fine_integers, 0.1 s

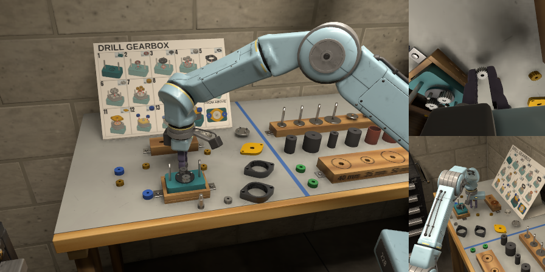R 675 -167 34, 0 0 -100, 2 -100 0, 16. Base. Camera 505 486 506, 15 -85 -50, -98 -18 1
67514,-16674,3374,31368,336,-43,1615,0,0,0

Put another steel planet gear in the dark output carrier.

67399,-14968,7238,31318,1852,-41,34,1,1,-1
